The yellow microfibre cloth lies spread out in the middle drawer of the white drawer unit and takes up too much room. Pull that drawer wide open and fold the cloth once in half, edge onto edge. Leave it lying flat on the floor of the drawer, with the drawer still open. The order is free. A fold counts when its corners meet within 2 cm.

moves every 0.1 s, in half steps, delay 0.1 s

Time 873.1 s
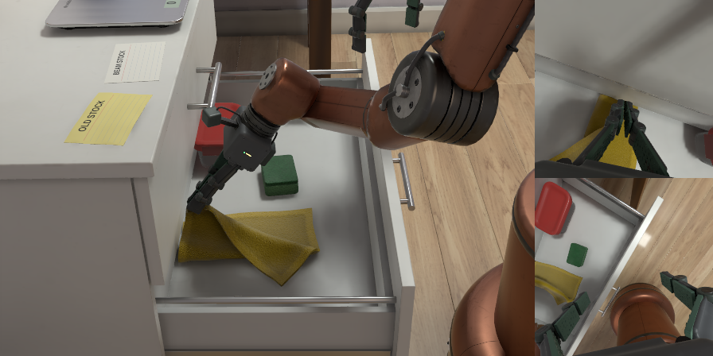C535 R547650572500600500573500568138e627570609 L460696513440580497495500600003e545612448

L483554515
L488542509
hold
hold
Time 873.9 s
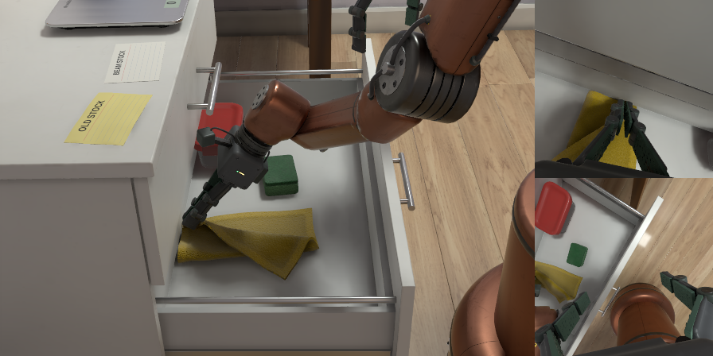C535 R547650572500600500573500568138e627570609 L457708517440580497495500600003e543611458

hold
L500500500500500500526
hold
hold
L500498500
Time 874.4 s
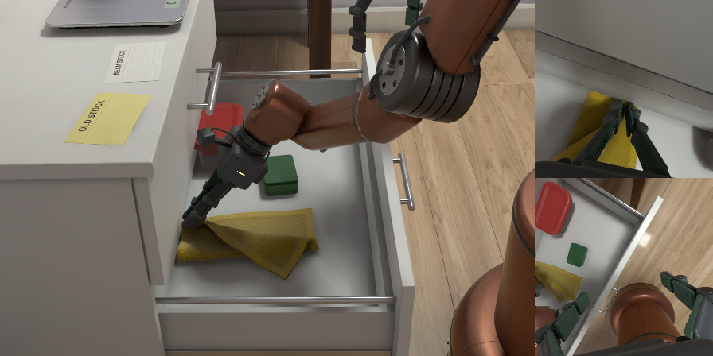C535 R547650572500600500573500568138e627570609 L457708517440580497495500600013e543611458

hold
hold
hold
L504492500
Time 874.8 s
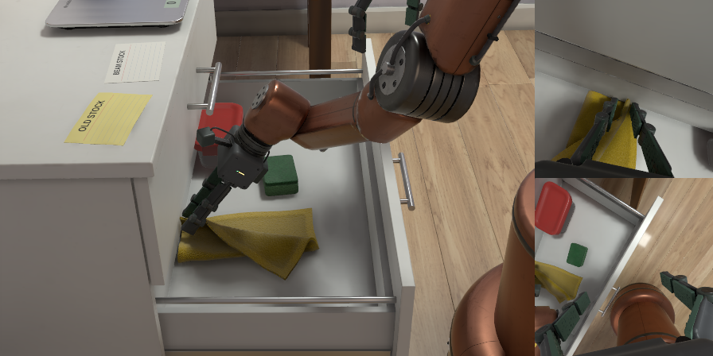C535 R547650572500600500573500568138e627570609 L457708517440580497495500600030e543611458

L512484500
L529464499498502499500e510504461
L545446495499504497500
L556438490497510493500
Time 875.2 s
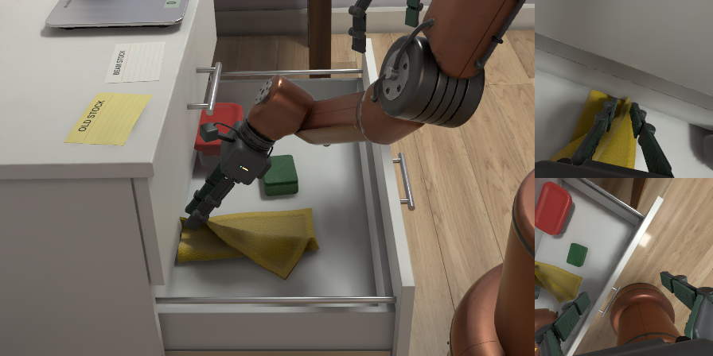C535 R547650572500600500573500568138e627570609 L459705517440580497495500600030e544611456

L560442479496516488500
L554454466493524481500
L551466456491530476500
L548476452491534473500
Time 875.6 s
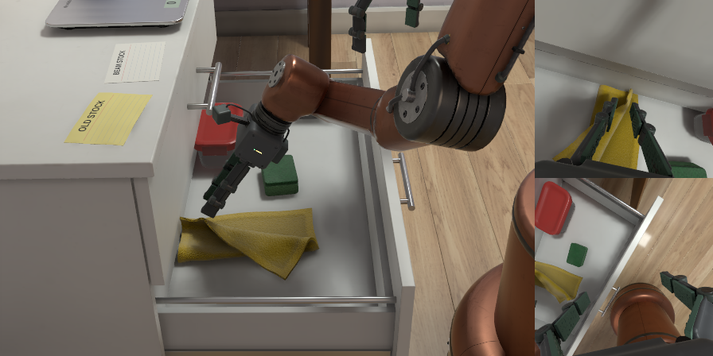C535 R547650572500600500573500568138e627570609 L468696513446584501504502600030e547612443

L547480451490536470500e474474413
L547482451490538470500
L548480450491538469500
L549482448491538469500
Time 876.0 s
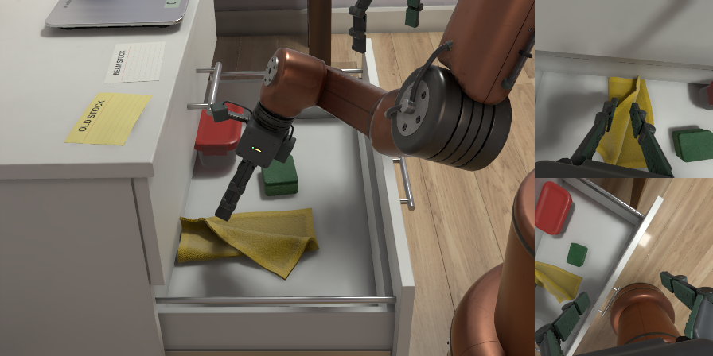C535 R547650572500600500573500568138e627570609 L475693506459591505524505597030e545609429

L548480450491538469500
L546480449491538469500
L546480449490538470500
L547480447490538470500
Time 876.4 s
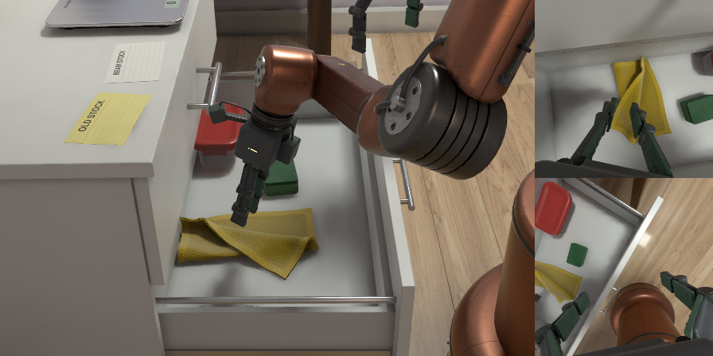C535 R547650572500600500573500568138e627570609 L483689498476597508544504590030e540603418

L547480447490538470500
L545480450490536470500
L540482454492532471500
L533486462493526477500
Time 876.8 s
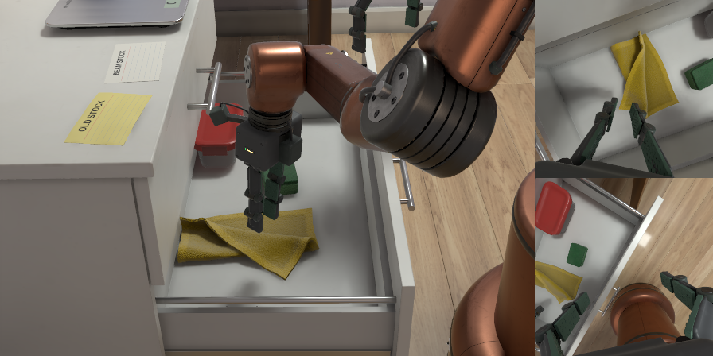C535 R547650572500600500573500568138e627570609 L490686490492600506562500579030e534596410

L524490473494520482500
L516494482
L508496491
L504498498499502497500
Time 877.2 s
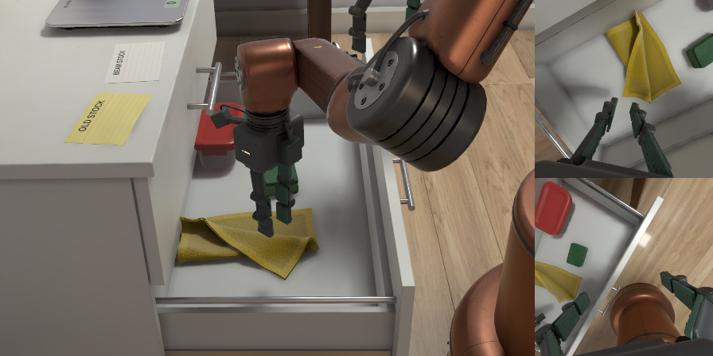C535 R547650572500600500573500568138e627570609 L494685485502600504569496572030e530591407

hold
hold
hold
L501510503
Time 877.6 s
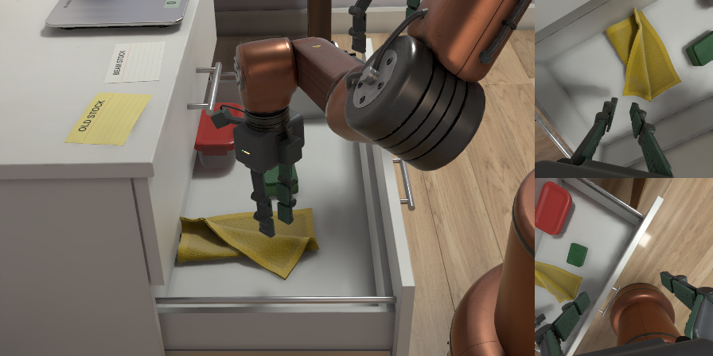C535 R547650572500600500573500568138e627570609 L494685485503600503570496572030e530591407

L503526507500498500500
L507554511500494500500
L510578518500490500500
L511590516
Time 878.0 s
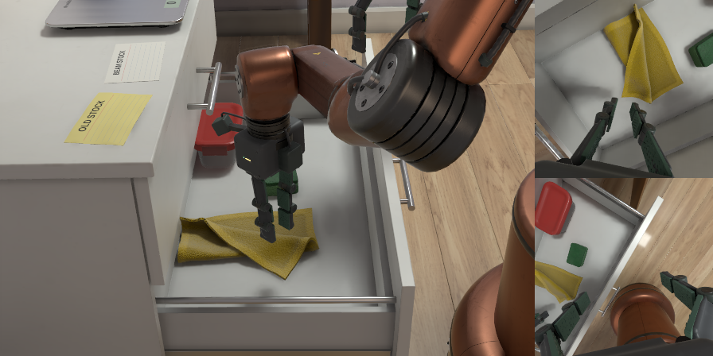C535 R547650572500600500573500568138e627570609 L495690486503600503569495573030e531592409

L509592515500492500500
L506584509
L504574505
L502558504
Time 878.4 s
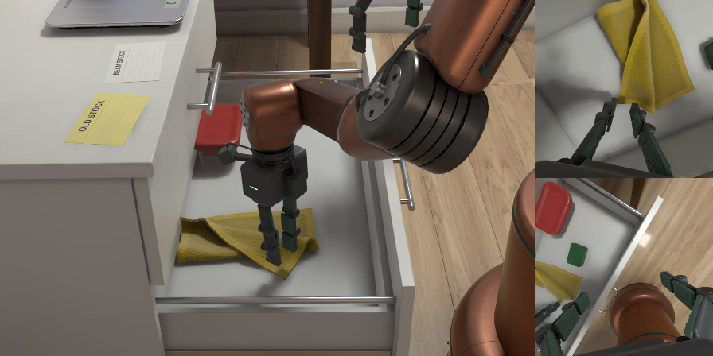C535 R547650572500600500573500568138e627570609 L496704488504600503565495575030e534599416

L503544502
L502530501
L500520500
L500512500
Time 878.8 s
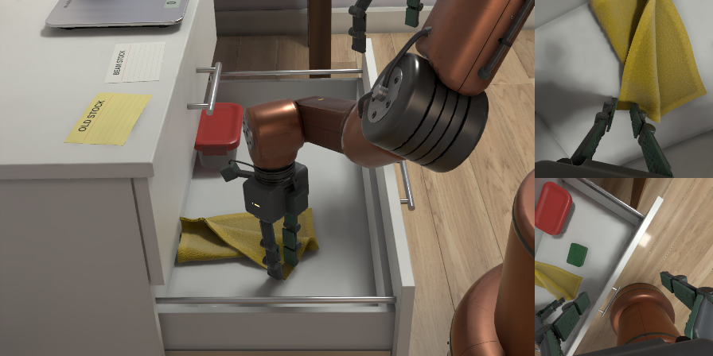C535 R547650572500600500573500568138e627570609 L496711489503600503565495576030e535601420

hold
hold
L500504500500500500490
L500504500500500500490
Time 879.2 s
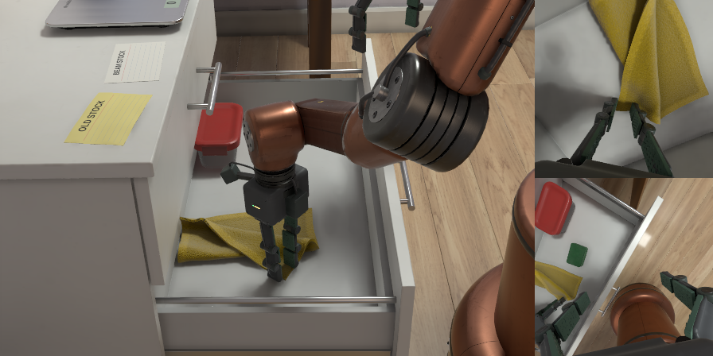C535 R547650572500600500573500568138e627570609 L496712489503600503565495576029e536602421

L501504498500500500490
L501502498499500502490
L502502497499500502491
L501502498500500500493
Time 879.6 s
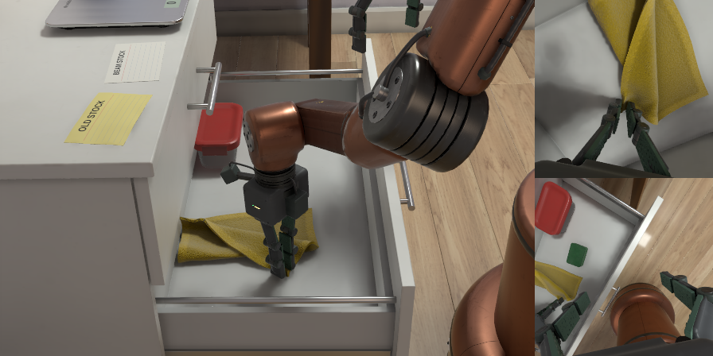C535 R547650572500600500573500568138e627570609 L496712489503600503565495576010e536602421

L501502498500500500495
hold
hold
hold
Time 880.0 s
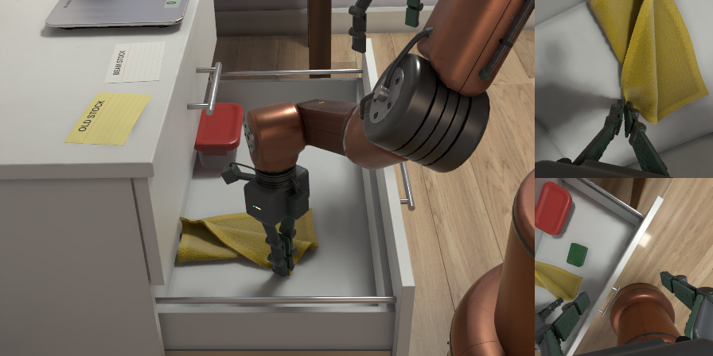C535 R547650572500600500573500568138e627570609 L496712489503600504565495576005e536602421

L498500499
L498490499500498500500
L500476500500492500500
L500454504499486502500
L500438507497480501500e497488479
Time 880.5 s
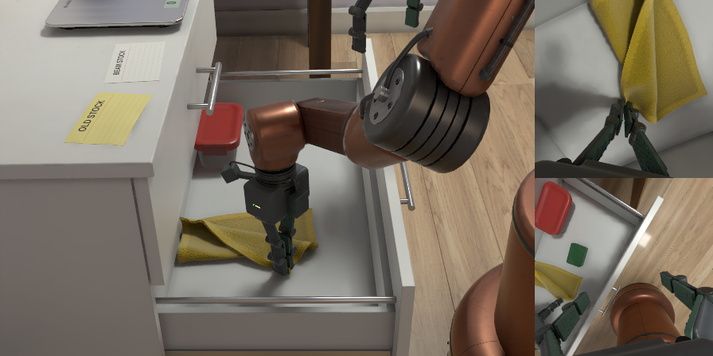C535 R547650572500600500573500568138e627570609 L496711489503600504565495576004e536602420

L501436510497480501500
L503444511498480499500
L502450515498480499500
L503452518498480499500
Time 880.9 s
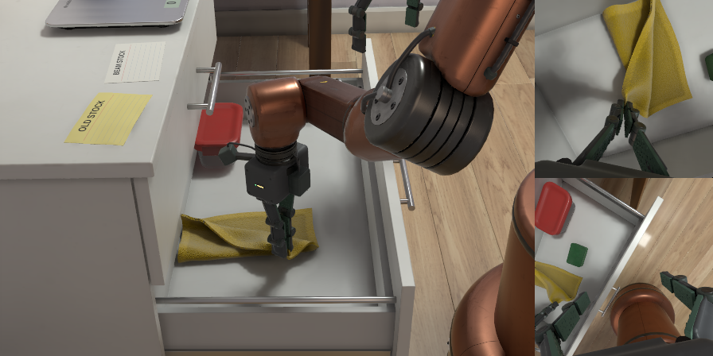C535 R547650572500600500573500568138e627570609 L497702490502600503556496583004e536600417

L504452524500480500500
L505456526500480500500
L505462526500480500500
L504466528497480501500
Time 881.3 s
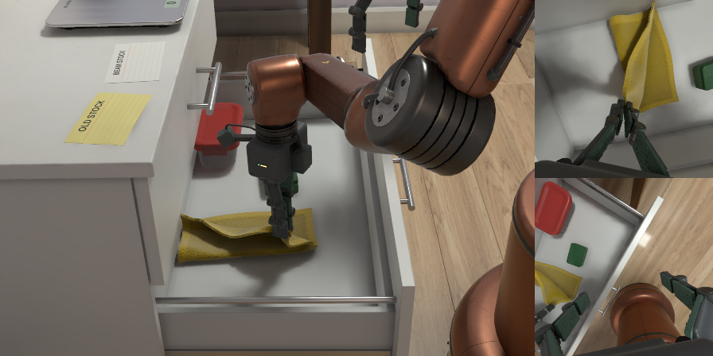C535 R547650572500600500573500568138e627570609 L497695493502600503548497588004e536600417

L503468533497480501500
L504470535497480501500
L505474538500480500500
L505478538500480500500
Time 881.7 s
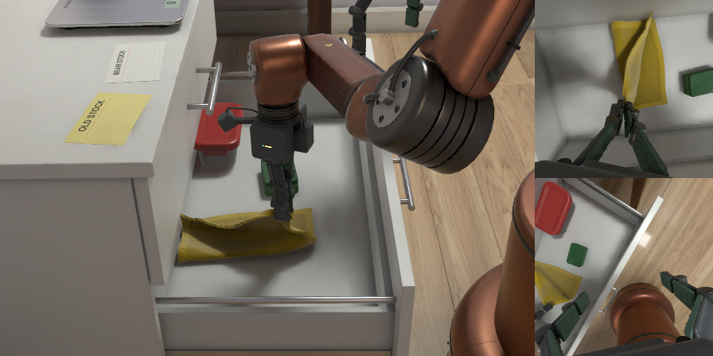C535 R547650572500600500573500568138e627570609 L497690498501600502539497592004e537602420

L505482538500480500500
L505486538499480502500
L509492543499478502500
L513498548499476502500
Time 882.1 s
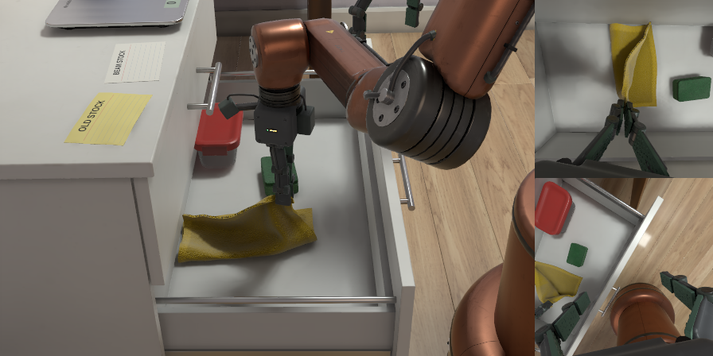C535 R547650572500600500573500568138e627570609 L498686504501600502527498596004e537604425

L515500545500478500500
L514502537498482499500
L510502522500488500500
hold
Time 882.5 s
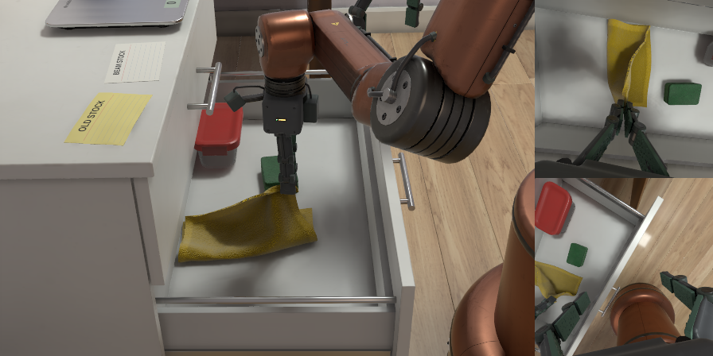C535 R547650572500600500573500568138e627570609 L500686511501600502516498599004e539607431

hold
hold
hold
L505504508500496500500
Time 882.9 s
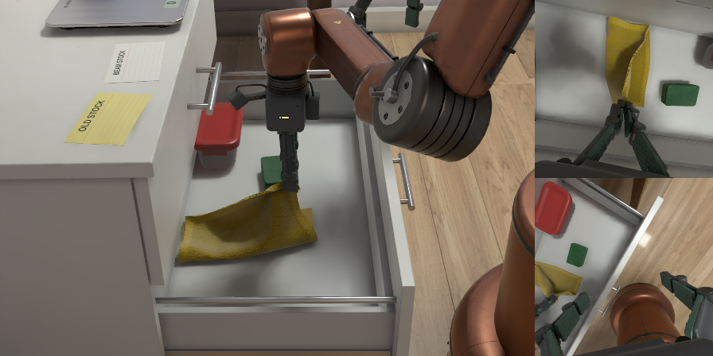C535 R547650572500600500573500568138e627570609 L501686513500600502513498599004e540608433

L508508517500490500500
L514516527498484499500
L517520534497480501500
L517524534497478501500
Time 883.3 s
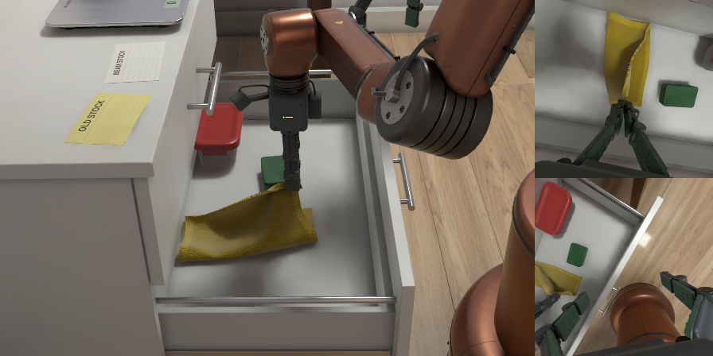C535 R547650572500600500573500568138e627570609 L502688515501600501508499600004e541609435

L517526534499480502500
L515532533499478502500
L516540531500478500500
L515546528500480500500
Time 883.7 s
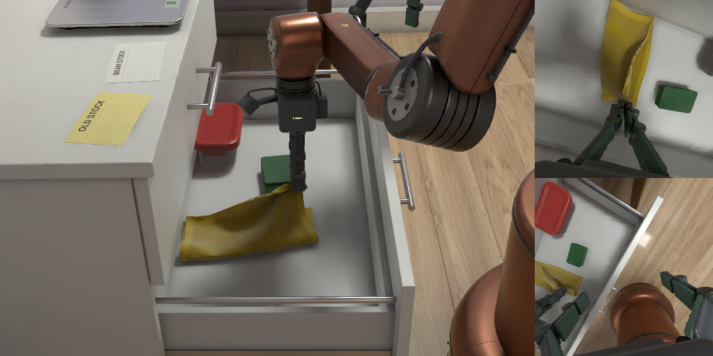C535 R547650572500600500573500568138e627570609 L504692521500600500496500600004e544611442

L512550526502484501500
L510554522e506504532
L508556517
L507554511
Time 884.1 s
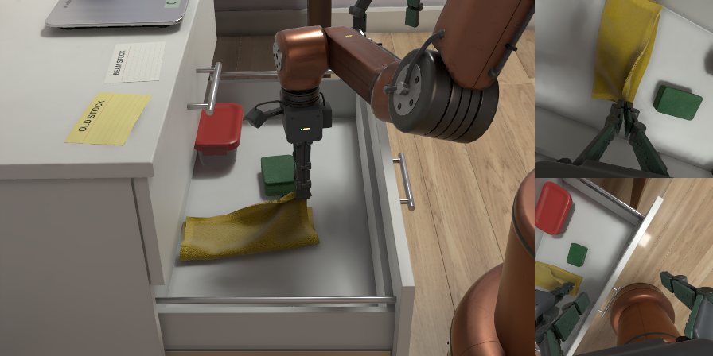C535 R547650572500600500573500568138e627570609 L506701525500600500488500599004e546612448

L503546507500500500500
L502530504
hold
hold
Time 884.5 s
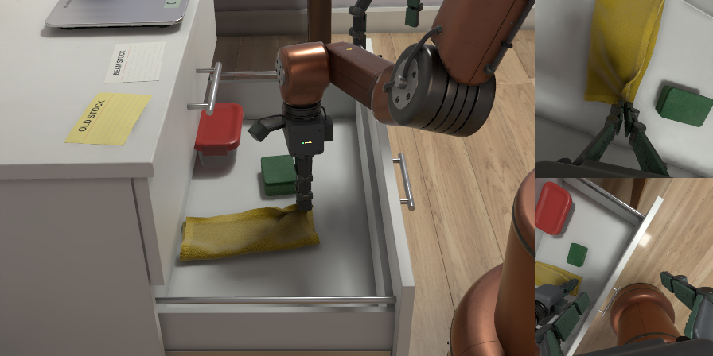C535 R547650572500600500573500568138e627570609 L507707526500600500488500599004e546612452

hold
hold
L500500500500500500520
hold
hold
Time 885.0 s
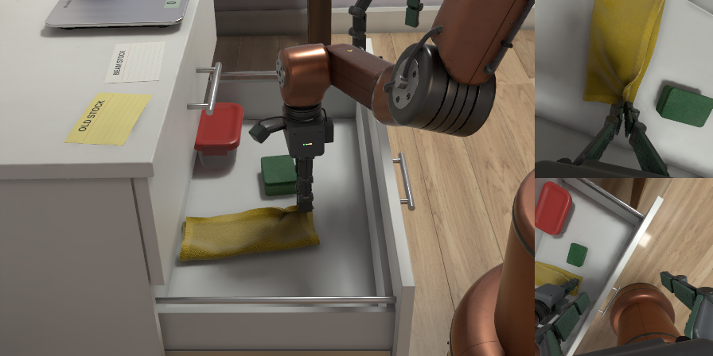C535 R547650572500600500573500568138e627570609 L507708526500600500488500599005e547612452

hold
hold
hold
L500492500
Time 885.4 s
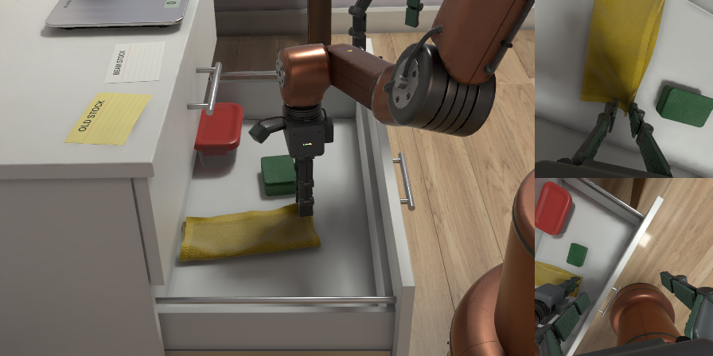C535 R547650572500600500573500568138e627570609 L507708526500600500488500599024e547612452

L500480500
L499456502
L498428503
L495400511500500500540
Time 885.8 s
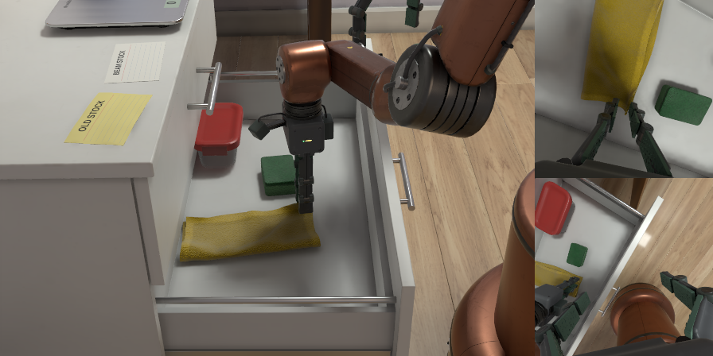C535 R547650572500600500573500568138e627570609 L507706526500600500488500599024e547612451

L489380521500500500540
L482370533500500500540e469488509
L476366542498500499540
L474368545498500499540
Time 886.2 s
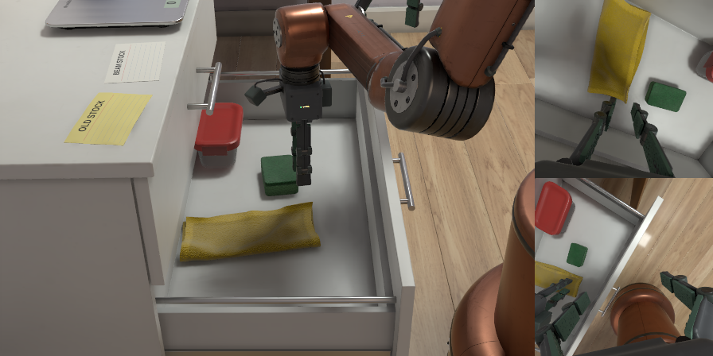C535 R547650572500600500573500568138e627570609 L506688529500600501488499599039e545612449

L477376545498500499532
L478394538
L484420530
L490450520
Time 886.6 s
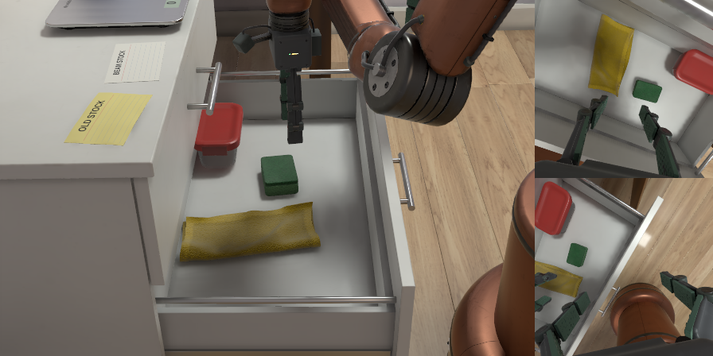C535 R547650572500600500573500568138e627570609 L502671535500600500488500599070e539609455

hold
L498488503
hold
hold
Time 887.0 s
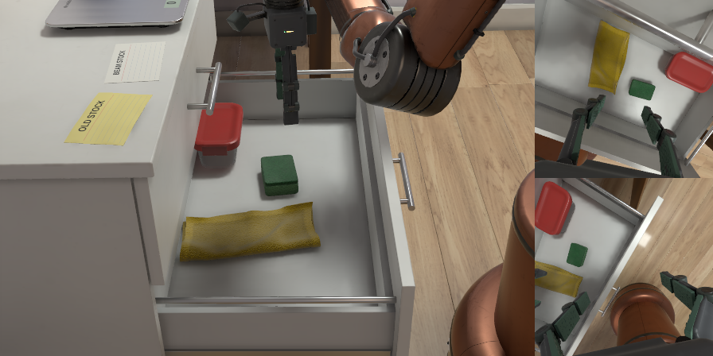C535 R547650572500600500573500568138e627570609 L500663538500600500488500599080e537608458

hold
hold
L500500500
hold
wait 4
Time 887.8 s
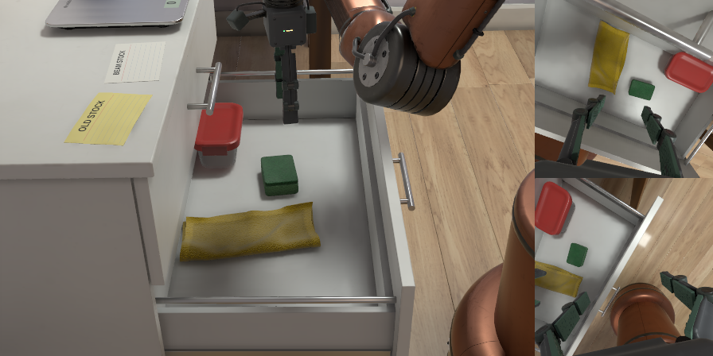C535 R547650572500600500573500568138e627570609 L500662538500600500488500599080e537608458

hold
hold
hold
hold
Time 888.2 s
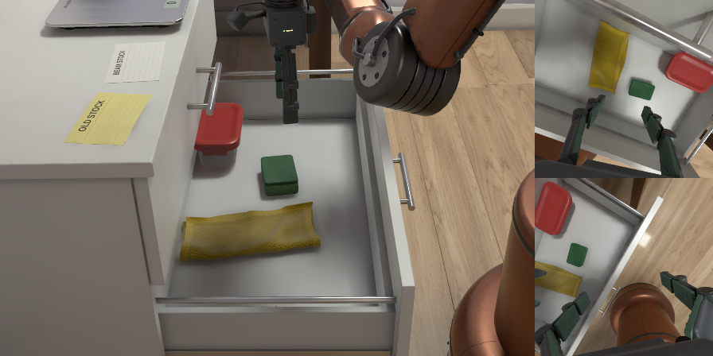C535 R547650572500600500573500568138e627570609 L500662538500600500488500599080e537608458

hold
hold
